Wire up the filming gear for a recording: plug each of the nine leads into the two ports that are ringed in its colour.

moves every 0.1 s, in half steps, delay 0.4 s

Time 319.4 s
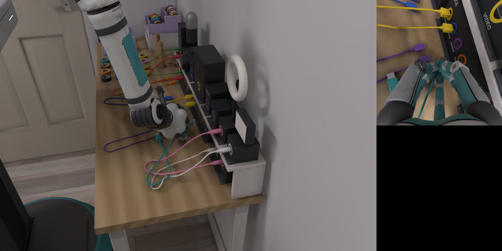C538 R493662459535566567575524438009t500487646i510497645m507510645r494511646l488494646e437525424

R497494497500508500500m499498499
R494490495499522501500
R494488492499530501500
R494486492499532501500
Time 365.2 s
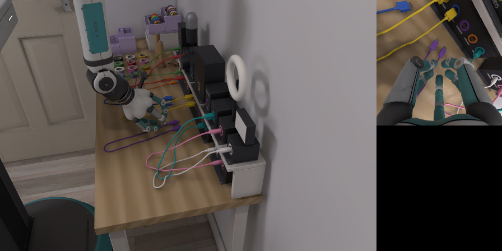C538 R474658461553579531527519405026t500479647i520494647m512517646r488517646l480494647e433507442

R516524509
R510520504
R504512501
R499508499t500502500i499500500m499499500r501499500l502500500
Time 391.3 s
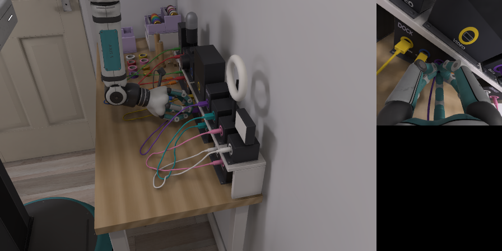C538 R498657476590539520509528404008t500488645i511496644m506509644r493511645l488495645e437530463

R514492502i498501499m499498498r502495498l505503498
R501492499t500499501i501500501m501501500r500499500l501502500
R499494499t500493502i508498503m505507502r497504501l495499501
R497496497500500497500t500491501i509497502m506508502r496506501l493498501
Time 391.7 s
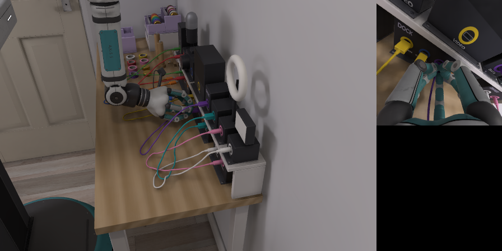C538 R498657476590539520509529405008t500488645i510496644m506509644r493511645l488495645e437531462

R490496496t500493501m505506502r495506502l492498502
R481494494i504499501r497504501l495499501
R471486493l499500501
R464478492t500498500i502499500m502502500r499501500l499500500
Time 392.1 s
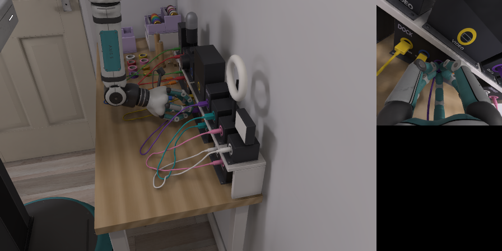C538 R498656476590538520509529405018t500482646i516495646m509514645r490514646l484494646e437531463

R463470502t500497500i504499500m502503500r498502500l497499500
R467468516t500497500m502503500
R478478539501500499500
R492496557
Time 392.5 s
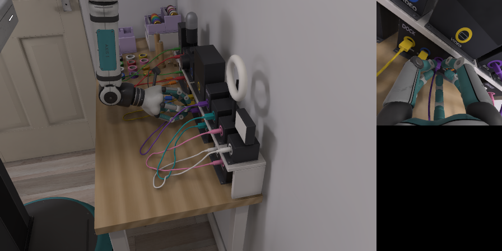C538 R492653475591537520509529405027t500479647i520494647m512517647r487518647l479493647e436528463

R514518547500500497500
R530532524
R529534507
R520528502
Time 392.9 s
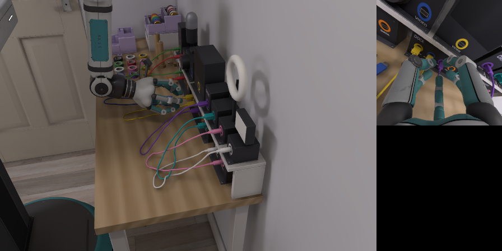C538 R487649483591537520510529405032t500476647i523493647m514520647r486519647l477492647e433525471

R510524501
R506524500
R506518500
R510508501t500502500i498500500m499499500r501499500l502501500
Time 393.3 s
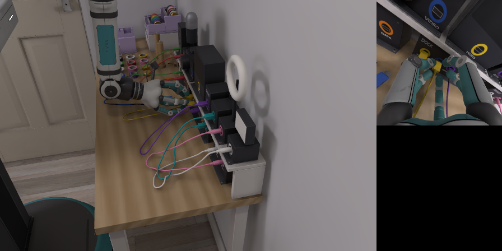C538 R493656487591536520510529405033t500476647i524493647m514520647r486519647l477492647e433531473

R513502501t500504499i495501498m497496498r503496498l505502498
R516498501t500511495i485504493m491488493r509487493l515505493
R511498499t500502500i498501500m499498500r501498500l502501500
R506498500t500500501i500500501m500500501r501500500l501500500
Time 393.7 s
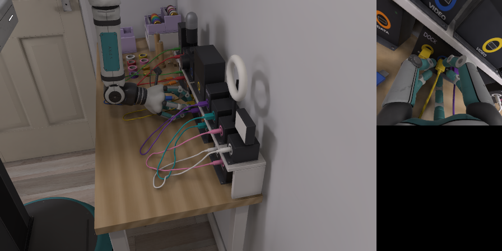C538 R495661488591536520510529405032t500476647i523493647m514520647r486519647l477493647e434537473

Rt500512494i486505492m491487491r509488491l515504491
Rt500526483i468510475m480473475r520473475l532510475
Rt500525483i470510475m480473474r518475476l530509476
Rr516479479l525508479
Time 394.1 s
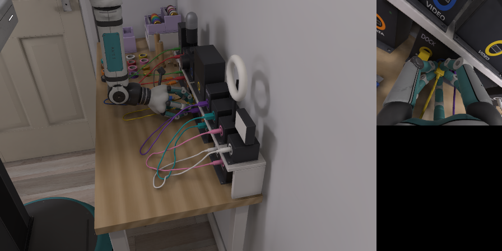C538 R498661488591536520510529405020t500481646i517494645m511514645r490514645l483495645e434537473

Rt500527480i467511470m479471470r517477476l528509475
Rt500528478i465511467m478469467r518475473l530510473
Rm478469466
Rl529509473
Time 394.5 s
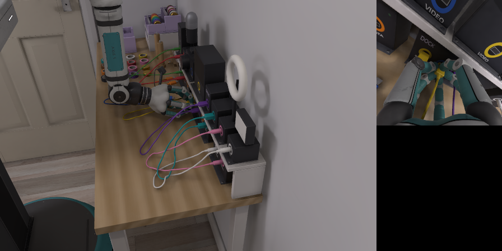C538 R498660488591535520510529405011t500484644i513496643m509512643r494508641l490497641e434537473

Ri465511466m479469466
hold
R493502496m479468466r518476474
R490502496
R486502495
R480502493
